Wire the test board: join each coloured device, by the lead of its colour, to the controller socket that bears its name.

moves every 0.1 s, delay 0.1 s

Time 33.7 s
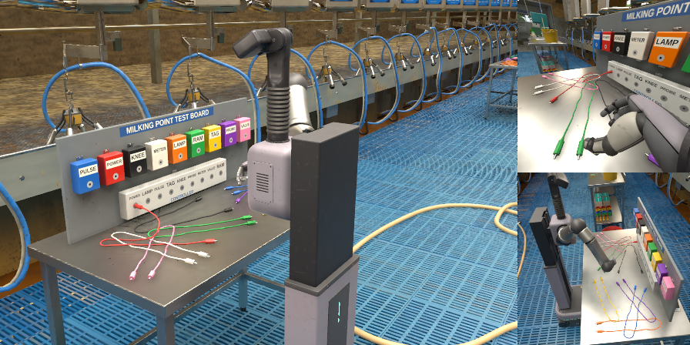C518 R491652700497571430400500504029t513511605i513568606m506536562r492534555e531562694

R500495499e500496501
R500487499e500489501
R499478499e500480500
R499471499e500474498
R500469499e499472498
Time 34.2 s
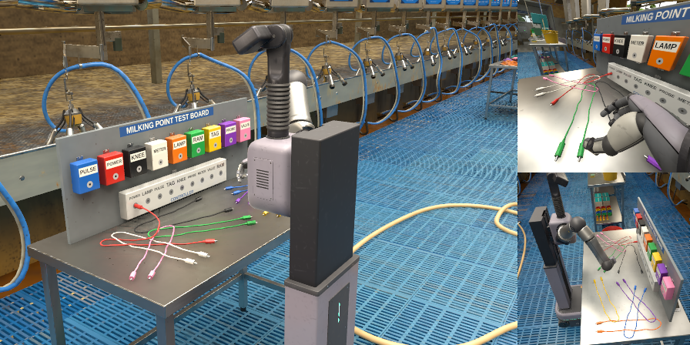C518 R491647700497571430400500504029t513511605i513568606m506536562r492534555e531556693

R500470499e500473499
R500474499e500475500
R500475499e500476501
R500477499e500477502
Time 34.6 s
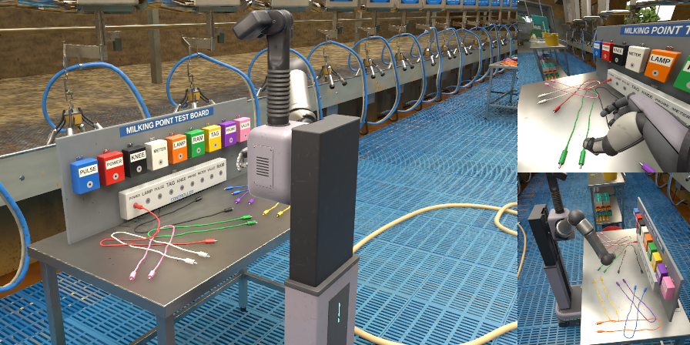C518 R491637700498571430400500504029t513511605i513568606m506536562r492534555e531546693

R500483499e500482504
R499491499
hold
hold
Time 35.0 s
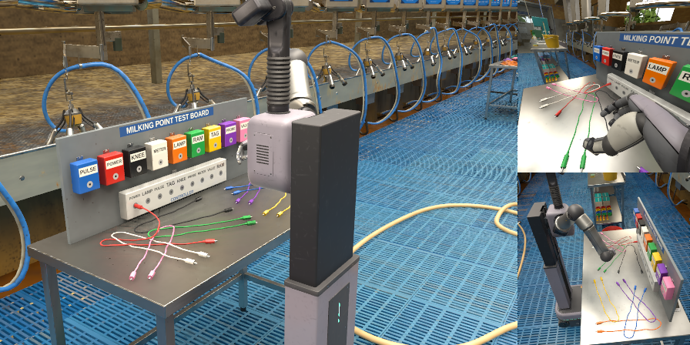C518 R491631700498571430400501504029t513511605i513568606m506536562r492534555e531541694

hold
hold
R500499499
B502496503
B506486510
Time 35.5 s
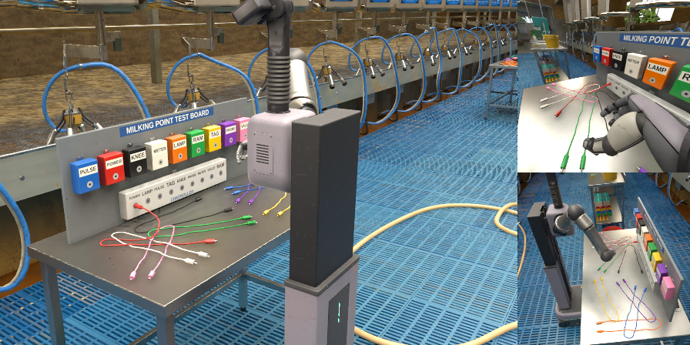C518 R491631701498571430400500504029t513511605i513568606m506536562r492534555e531541694

B512474518
B518463525
B524455532
B527449537
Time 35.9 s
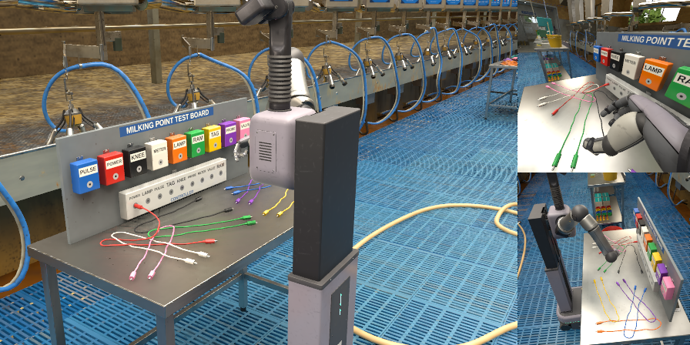C518 R487631712502571430400500498029t513511605i513568606m506536562r492534555e526541711

B528446539
B528446539
B527448537
B524453534
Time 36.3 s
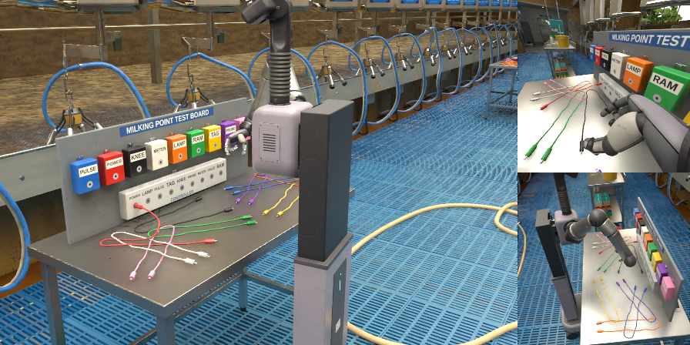C518 R476631734510571430401500486029t513511605i513568606m506536562r492534555e516541737

B520461528
B515471521
B509482513
hold
